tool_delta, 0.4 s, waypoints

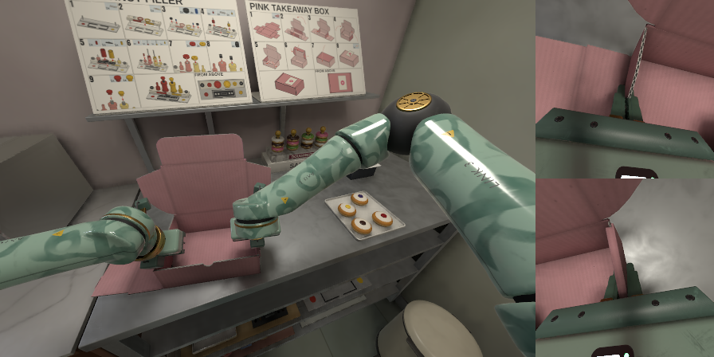R -36 419 326, -7 87 49, 99 -1 15, 9. L -252 425 278, -7 89 45, 99 0 16, 3. Base. Head -18 35. Camera 443, 0 57 82, 100 0 0

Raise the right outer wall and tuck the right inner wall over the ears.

R495503514495502499497 L498500504500499500510 B500500500
